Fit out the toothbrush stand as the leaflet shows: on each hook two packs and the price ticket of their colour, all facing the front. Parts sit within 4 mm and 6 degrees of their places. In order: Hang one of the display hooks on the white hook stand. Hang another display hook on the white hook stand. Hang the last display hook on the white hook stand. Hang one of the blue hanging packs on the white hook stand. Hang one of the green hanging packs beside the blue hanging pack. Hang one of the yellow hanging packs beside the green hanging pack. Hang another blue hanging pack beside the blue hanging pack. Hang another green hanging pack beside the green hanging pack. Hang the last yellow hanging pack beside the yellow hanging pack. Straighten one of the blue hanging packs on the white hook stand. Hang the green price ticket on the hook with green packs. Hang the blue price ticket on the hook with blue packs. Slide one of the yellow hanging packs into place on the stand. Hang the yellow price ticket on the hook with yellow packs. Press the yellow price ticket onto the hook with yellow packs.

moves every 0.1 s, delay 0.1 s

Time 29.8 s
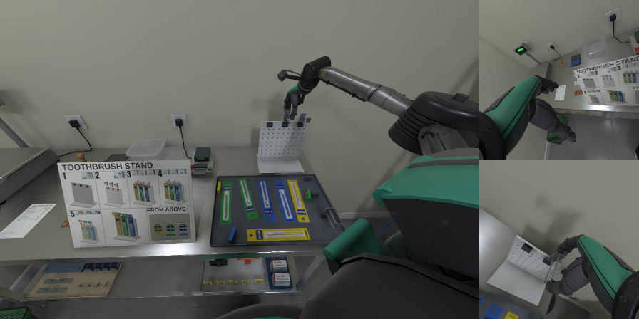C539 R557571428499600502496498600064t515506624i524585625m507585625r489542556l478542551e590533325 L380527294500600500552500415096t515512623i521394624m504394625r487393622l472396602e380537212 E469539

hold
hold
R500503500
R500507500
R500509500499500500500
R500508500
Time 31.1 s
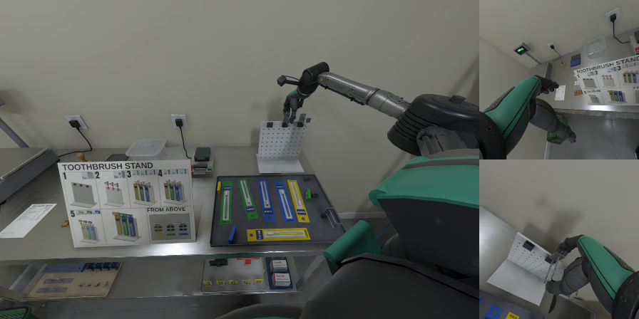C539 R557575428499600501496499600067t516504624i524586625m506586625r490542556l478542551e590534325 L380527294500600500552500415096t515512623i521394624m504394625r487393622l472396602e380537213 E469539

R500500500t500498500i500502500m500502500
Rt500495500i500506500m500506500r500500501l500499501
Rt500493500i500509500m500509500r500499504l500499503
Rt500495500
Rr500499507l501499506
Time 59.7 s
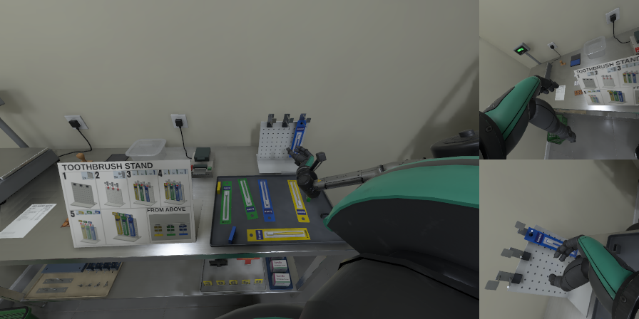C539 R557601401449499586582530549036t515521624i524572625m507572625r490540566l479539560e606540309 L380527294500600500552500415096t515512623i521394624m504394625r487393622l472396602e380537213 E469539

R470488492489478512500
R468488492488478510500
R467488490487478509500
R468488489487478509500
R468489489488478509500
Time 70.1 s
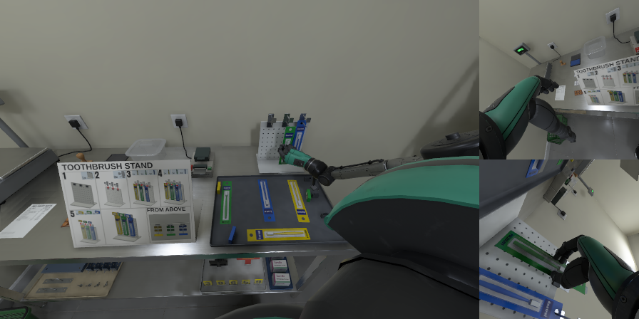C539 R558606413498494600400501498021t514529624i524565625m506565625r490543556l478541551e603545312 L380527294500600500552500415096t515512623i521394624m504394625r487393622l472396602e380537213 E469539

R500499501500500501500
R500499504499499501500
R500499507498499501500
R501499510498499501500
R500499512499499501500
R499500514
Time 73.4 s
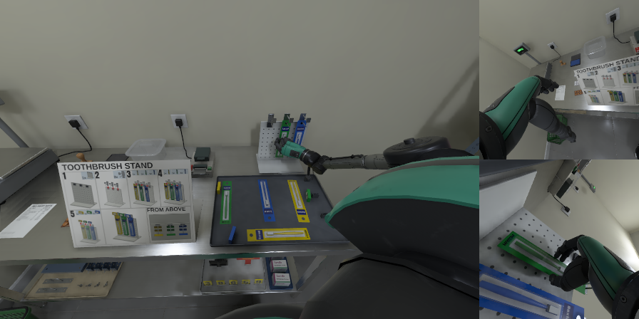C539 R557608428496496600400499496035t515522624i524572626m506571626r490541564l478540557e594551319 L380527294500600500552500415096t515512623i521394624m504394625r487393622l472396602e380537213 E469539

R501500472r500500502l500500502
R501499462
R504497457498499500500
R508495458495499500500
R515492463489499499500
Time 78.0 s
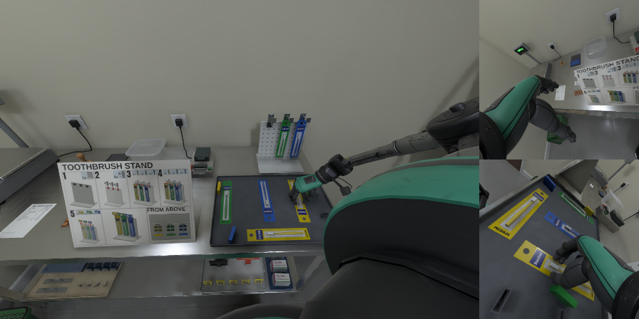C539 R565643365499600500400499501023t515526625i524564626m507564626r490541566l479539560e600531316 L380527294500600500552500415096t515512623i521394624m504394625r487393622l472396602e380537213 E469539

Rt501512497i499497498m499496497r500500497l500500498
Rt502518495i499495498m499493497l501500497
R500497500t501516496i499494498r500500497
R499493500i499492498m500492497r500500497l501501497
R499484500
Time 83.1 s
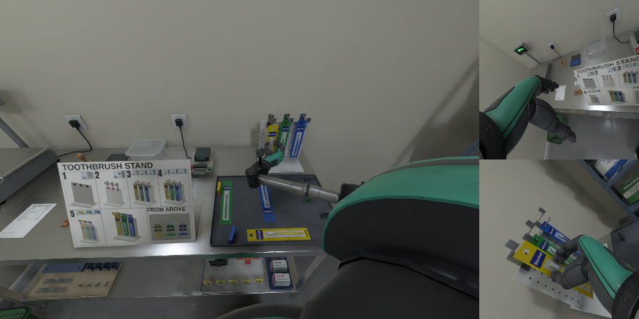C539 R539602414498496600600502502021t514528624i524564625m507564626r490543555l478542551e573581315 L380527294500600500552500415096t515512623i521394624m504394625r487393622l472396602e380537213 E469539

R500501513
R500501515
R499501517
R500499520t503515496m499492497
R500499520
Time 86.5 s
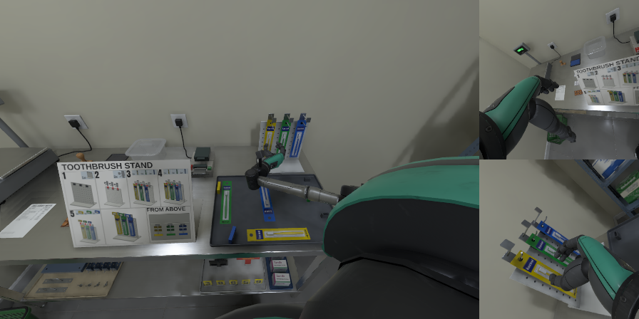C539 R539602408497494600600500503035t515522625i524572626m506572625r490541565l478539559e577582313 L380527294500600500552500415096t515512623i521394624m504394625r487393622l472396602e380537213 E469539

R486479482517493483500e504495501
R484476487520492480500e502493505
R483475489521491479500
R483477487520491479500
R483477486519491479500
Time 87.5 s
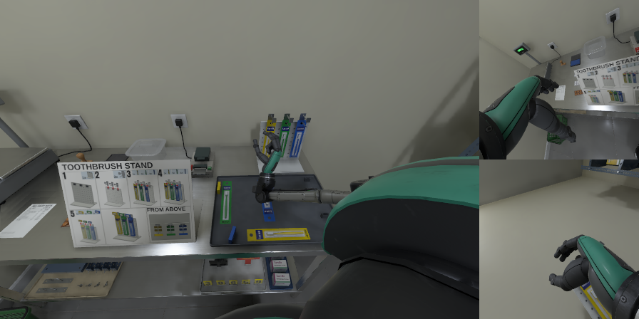C539 R520579389449451571572431504035t515522625i524572626m506572625r490540566l478539559e581575316 L380527294500600500552500415096t515512623i521394624m504394625r487393622l472396602e380537213 E469539

R484487482523492482500e499489509
R484488481522492482500
R485489481522492482500
R485491481523493483500
R486493482524493484500
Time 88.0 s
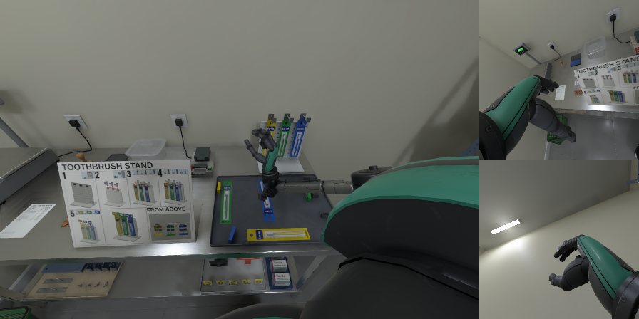C539 R511572378424449541547414481035t515522625i524572626m506572625r490540566l478539559e582569320 L380527294500600500552500415096t515512623i521394624m504394625r487393622l472396602e380537213 E469539

R487494483524493484500
R488496484525493484500
R489498485525493485500
R491499486525493485500
R493501487525493485500
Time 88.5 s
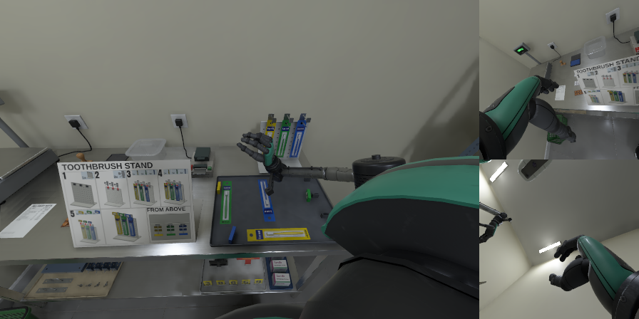C539 R503571368408462511527420447035t515522625i524572626m506572625r490540566l478539559e581564323 L380527294500600500552500415096t515512623i521394624m504394625r487393622l472396602e380537213 E469539

R494503489524493484500
R496505490524493484500
R498507491524493485500e500483507
R500510493524492486500e498484507
R502512494524491486500
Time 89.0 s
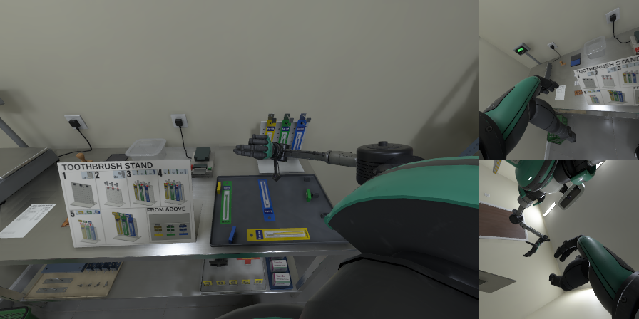C539 R501576361401492486516447417035t515522625i524572626m506572625r490540566l478539559e581556327 L380527294500600500552500415096t515512623i521394624m504394625r487393622l472396602e380537213 E469539

R503515495524491485500
R505517496524491485500
R507519497523490484500
R509521498523490484500
R510523499523489484500
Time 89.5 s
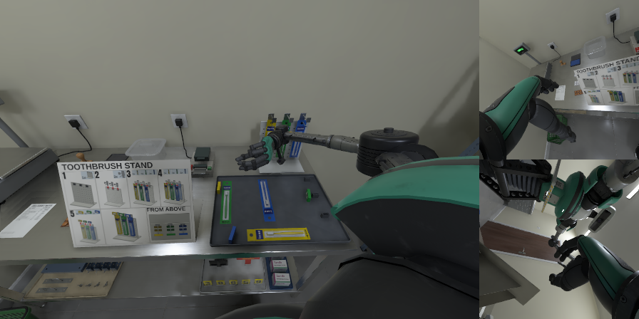C539 R504586359406524474521478405035t515522625i524572626m506572625r490540566l478539559e581550329 L380527294500600500552500415096t515512623i521394624m504394625r487393622l472396602e380537213 E469539

R511525499522487484500
R511525500521485484500
R512526501520484484500
R513526502519484484500
R513525503519483485500
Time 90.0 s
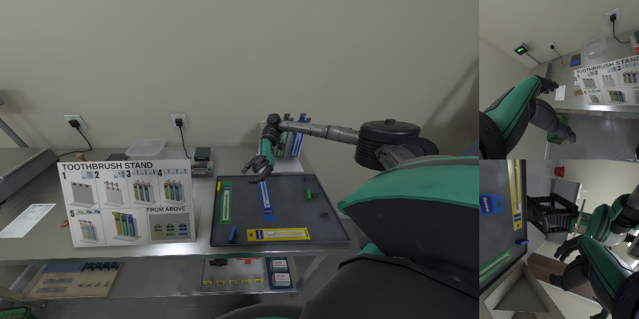C539 R510601358426559469542506410035t515522625i524572626m506572625r490540566l478539559e578547331 L380527294500600500552500415096t515512623i521394624m504394625r487393622l472396602e380537213 E469539

R513523503519482485500
R513522503518482485500e494493504
R513520504517481486500
R512518506516479486500
R511516507516478486500
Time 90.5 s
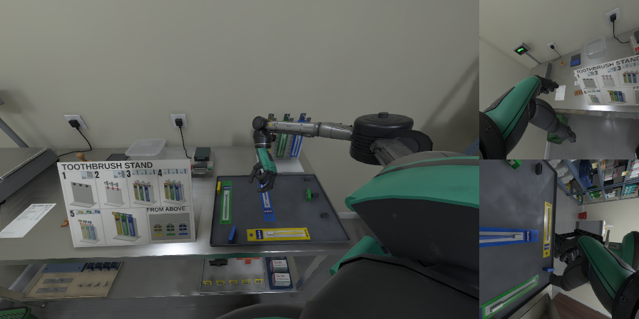C539 R519614361455585472573517434035t515522625i524572626m506572625r490540566l478539559e575545333 L380527294500600500552500415096t515512623i521394624m504394625r487393622l472396602e380537213 E469539

R511515507515478487500
R511513507514478487500
R511512507514477488500
R510510507514477489500
R510509508514477490500
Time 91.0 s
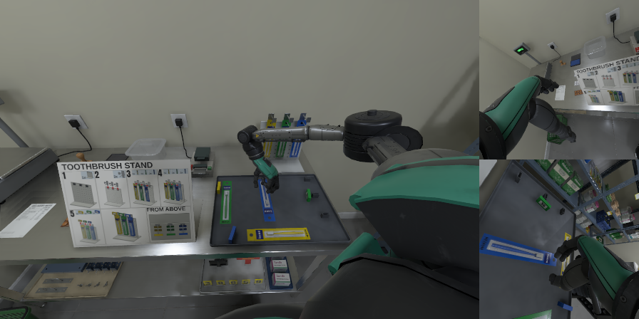C539 R526622365485598485596511473035t515522625i524572626m506572625r490540566l478539559e572544334 L380527294500600500552500415096t515512623i521394624m504394625r487393622l472396602e380537213 E469539

R509511507513479492500
R508516505510483493500
R505518503507489495500
R502517502
R501512500
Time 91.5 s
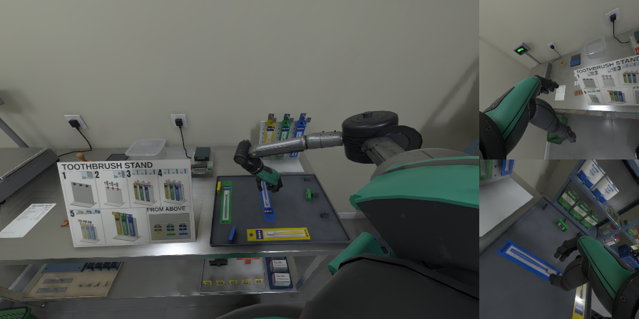C539 R530630369500600500600500504035t515522625i524572626m506572625r490540566l478539559e571546334 L380527294500600500552500415096t515512623i521394624m504394625r487393622l472396602e380537213 E469539

R500505500500500500500
hold
hold
hold
R501505499
R502512499
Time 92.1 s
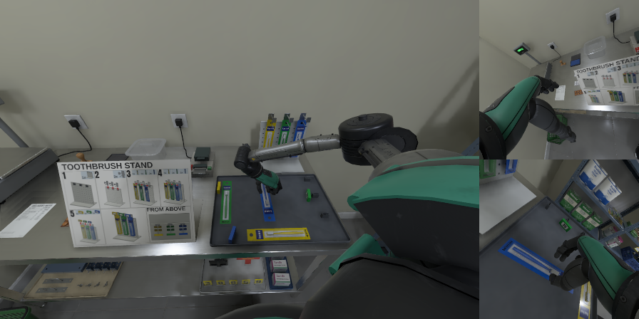C539 R530632369500600500600500504035t515522625i524572626m506572625r490540566l478539559e571547334 L380527294500600500552500415096t515512623i521394624m504394625r487393622l472396602e380537213 E469539

R503519499500501500500
R502523499501501500500
R501520500
R500514500
hold
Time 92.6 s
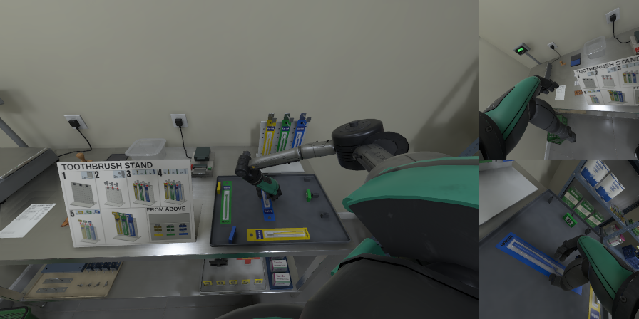C539 R531642369500600501600500503035t515522625i524572626m506572625r490540566l478539559e568551334 L380527294500600500552500415096t515512623i521394624m504394625r487393622l472396602e380537213 E469539

R500502499
hold
hold
Rt500504500i500496500m500498500
Rt500506500i500494500m500495500
Ri500494500
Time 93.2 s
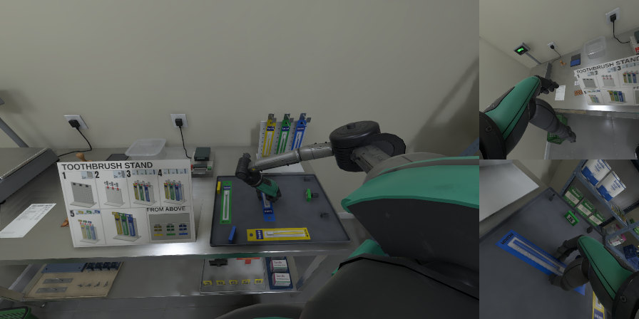C539 R531643368500600501600500503032t515524625i524570626m506571625r490540566l478539559e568551334 L380527294500600500552500415096t515512623i521394624m504394625r487393622l472396602e380537213 E469539

Rt500505500i500494500m500495500
Rt500500499i500499499m500495500
hold
Rt500503499i500497499m500499500
Rt501510498i499494499m500499499r500500499l501500499
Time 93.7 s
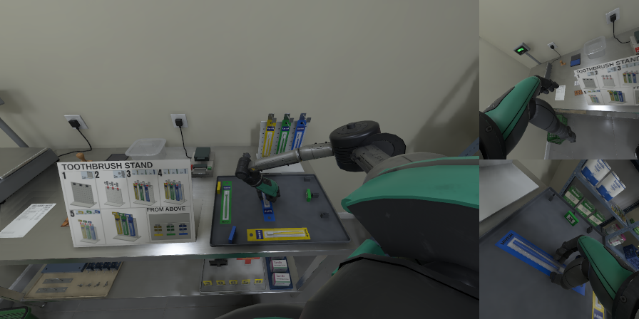C539 R531643369500600501600500503025t515525624i524566625m506564625r490540566l478539559e568551334 L380527294500600500552500415096t515512623i521394624m504394625r487393622l472396602e380537213 E469539

Rt501515497i499492499m500497498r500500497l501500497
Rt501517496i499492498m500494497
R500499500t501515496r500500497
R500497500r500500497l500500498
R500492500r500500497l500500498
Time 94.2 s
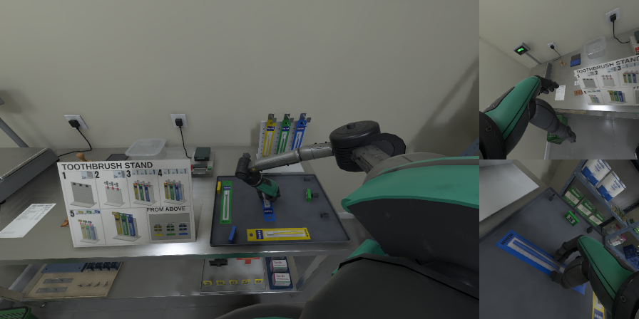C539 R531643368500600501600500503021t515528624i524564625m507565625r490540563l479540556e568551334 L380527294500600500552500415096t515512623i521394624m504394625r487393622l472396602e380537213 E469539

R501484500m499494498r500500497l500501498e506489500
R502476501500500502500i499492498r500500497l501501498
R505471503499501507500
R510472506499502512500t502514496r500501498l500501498
R515476509498504519500
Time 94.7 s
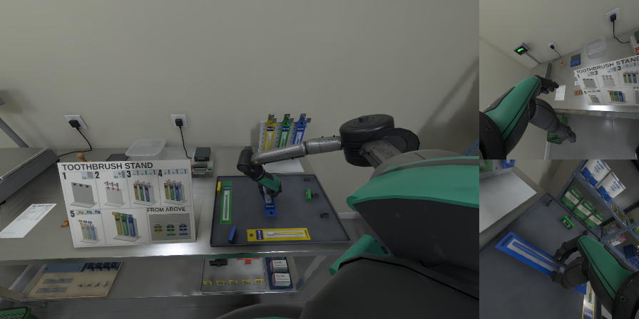C539 R532632369493600501600507503021t514528624i524564625m506565625r491540559l479541553e577544332 L380527294500600500552500415096t515512623i521394624m504394625r487393622l472396602e380537213 E469539

R518480511498505523500
R519483512498505525500r499501499l500501498
R519483513497506526500
R518484512496507526500
R517486512495508525500i498491497r500501499
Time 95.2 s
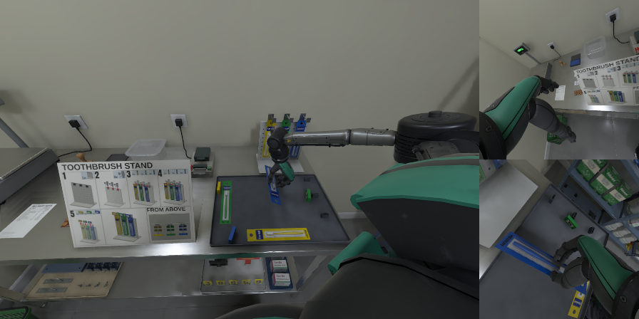C539 R539622375452588500588548492021t515528624i524564626m506565625r490541557l478542551e597539319 L380527294500600500552500415096t515512623i521394624m504394625r487393622l472396602e380537213 E469539

R517488511495509524500
R517488511494509524500
R517489511493510524500
R516490511493511523500
R515492510492512522500
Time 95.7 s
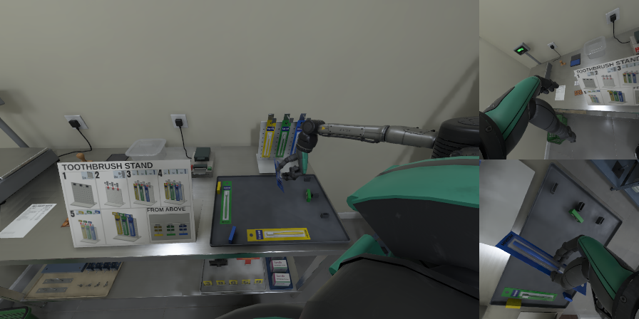C539 R547614382419559503556578473021t515528624i523564625m506564625r490542556l478542550e603538313 L380527294500600500552500415096t515512623i521394624m504394625r487393622l472396602e380537213 E469539

R515493509491512522500
R514493509491513522500
R513494509491514521500
R513495508491514521500
R513495508491515520500
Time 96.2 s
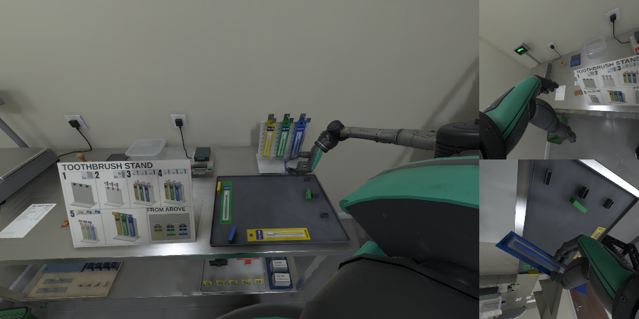C539 R554609387405525518514586451021t515528624i523564625m506564625r490542556l478542550e602540314 L380527294500600500552500415096t515512623i521394624m504394625r487393622l472396602e380537213 E469539

R512496508490516520500
R511497508489516520500
R511497508490517519500
R511497508490517518500
R511498507490518518500
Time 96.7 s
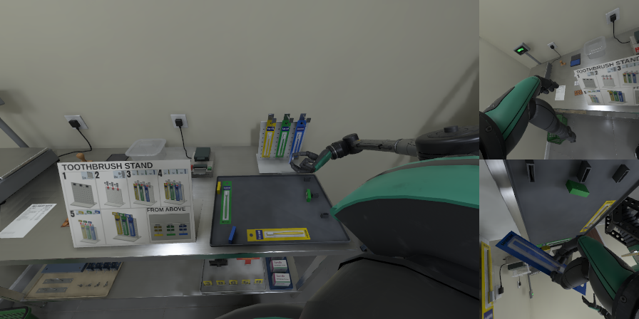C539 R561606393410497544468573439021t515528624i523564625m506564625r490542556l478542550e600545315 L380527294500600500552500415096t515512623i521394624m504394625r487393622l472396602e380537213 E469539

R510498506490518517500
R510499506490519516500
R509499507490519516500
R509499507490519516500
R509499507490520515500
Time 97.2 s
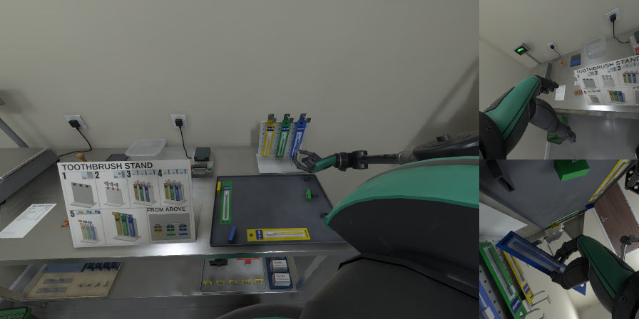C539 R567605398436483575427543447021t515528624i523564625m506564625r490542556l478542550e602546313 L380527294500600500552500415096t515512623i521394624m504394625r487393622l472396602e380537213 E469539

R508499507490520514500
R508499507491521513500
R508500508491522512500
R508500508491522512500
R507500509491521512500
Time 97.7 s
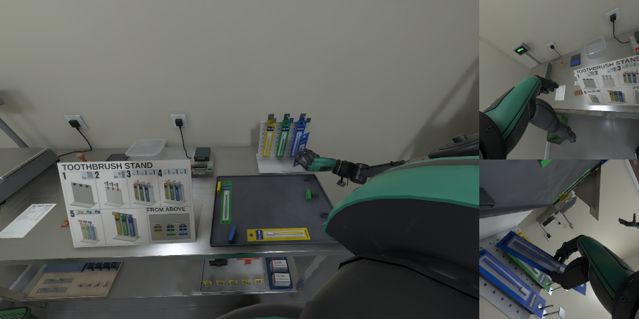C539 R573605403469486594406517472021t515528624i523564625m506564625r490542556l478542550e606542309 L380527294500600500552500415096t515512623i521394624m504394625r487393622l472396602e380537213 E469539

R507499511492520510500
R505499515494515507500
R503499519497509505500
R500500518498505503500
R500500513
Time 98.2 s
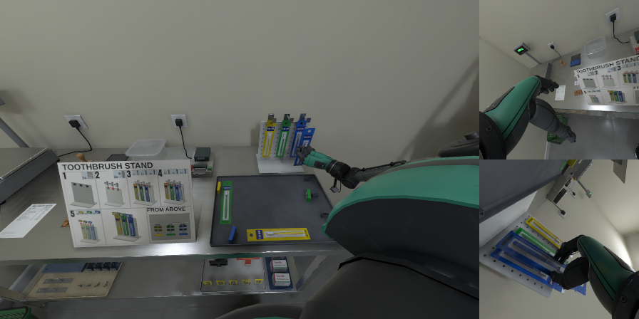C539 R576605411497494600400501497021t515528624i523564625m506564625r490542556l478542550e605543309 L380527294500600500552500415096t515512623i521394624m504394625r487393622l472396602e380537213 E469539

R500499506500500500500
hold
hold
hold
R499500503499500500500
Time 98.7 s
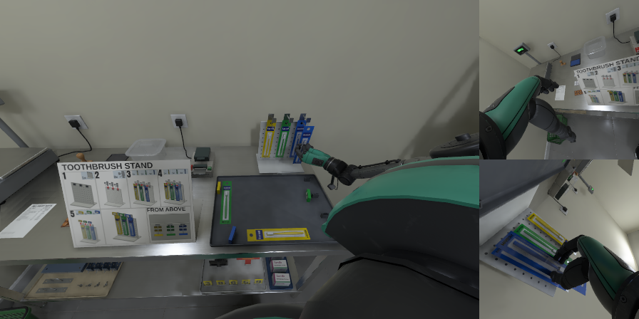C539 R576605413498495600400501498021t515528624i523564625m506564625r490542556l478542550e605543310 L380527294500600500552500415096t515512623i521394624m504394625r487393622l472396602e380537213 E469539

R498500507498500500500
R498499510497500500500
R499500511
R499501512499500501500t501514497m500495499r500501499
R499501513
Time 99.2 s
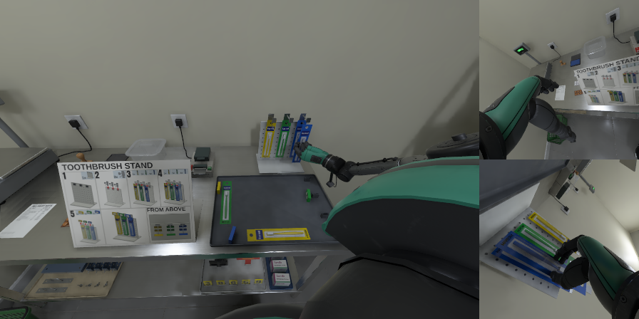C539 R576606417498498600400501498021t515528624i523564625m506564625r490542556l478542550e603545312 L380527294500600500552500415096t515512623i521394624m504394625r487393622l472396602e380537213 E469539

R499501515
R500500516
R500501513
R500503508
R500504503
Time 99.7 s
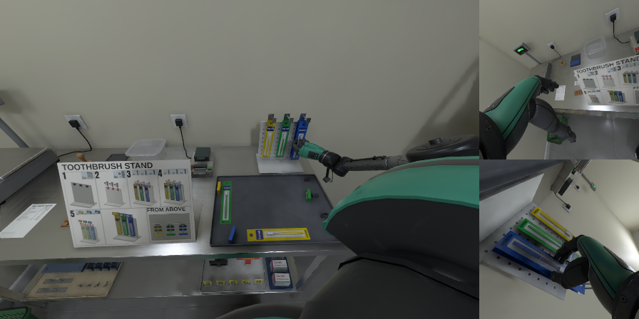C539 R576606425498498600400500498021t514528625i523564625m506564625r490543555l478542550e599550315 L380527294500600500552500415096t515512623i521394624m504394625r487393622l472396602e380537213 E469539

R500503500
hold
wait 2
R500501500t502511497i500493498m500496498
Rt501504499i500498499m500499499
Rt500499500i500501500m500501500
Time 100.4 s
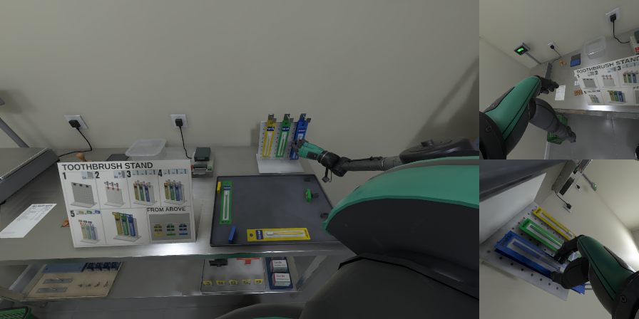C539 R576607425498498600400500498022t514527625i524564625m506565625r490543555l478542550e598551316 L380527294500600500552500415096t515512623i521394624m504394625r487393622l472396602e380537213 E469539

Rt500499500i499502500m500502500
Rt500498500i500502500m500502500
Rt500498500i500502500m500503500
Rt501495500i500505500m500505500r500499502l500499501
Rt501496500i500505500l501497503
Rm500503500r500499505l500499504
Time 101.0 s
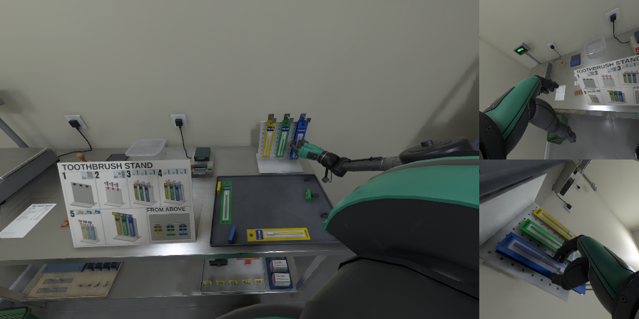C539 R575608425498498600400500498031t514523625i523569625m506570625r490542556l478542551e598551315 L380527294500600500552500415096t515512623i521394624m504394625r487393622l472396602e380537213 E469539

Rt501500500r500499504l501498504
Rr500499507l500499505
R500500497
R500500492r500499504l500500503
R501499484r500500502
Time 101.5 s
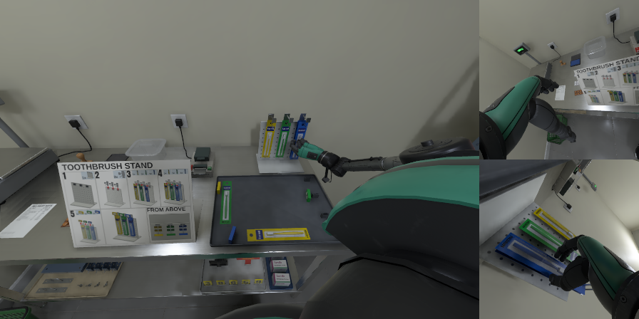C539 R575608424498498600400500498034t515522625i523571625m506572625r490540565l478539558e599550315 L380527294500600500552500415096t515512623i521394624m504394625r487393622l472396602e380537213 E469539

R501499477l500500502
R500499468499500500500
R496500462497500500500
R485501463491499501500
R471503468485499502500
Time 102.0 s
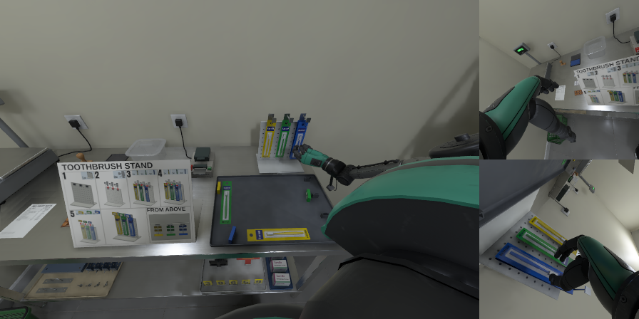C539 R574608409498502600400500498034t515522625i523571625m506572625r490540566l478539560e607540307 L380527294500600500552500415096t515512623i521394624m504394625r487393622l472396602e380537213 E469539

R459505474480499502500
R451506477476498502500
R449506479474498502500
R449506480474498501500
R449507481474498501500
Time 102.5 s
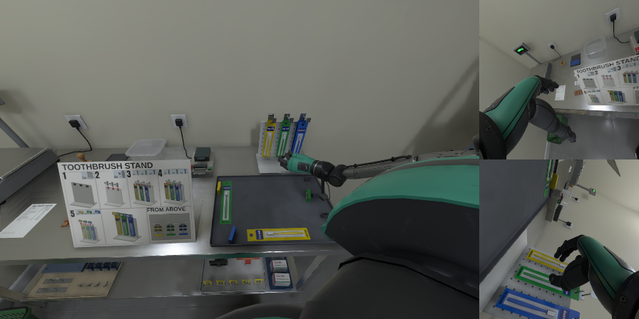C539 R551613396496541591400495497034t515522625i523571625m506572625r490540566l478539560e610533304 L380527294500600500552500415096t515512623i521394624m504394625r487393622l472396602e380537213 E469539

R449507481474498501500
R449507481474498500500
R450507481474499499500
R449507481474499499500
R448508480474499498500
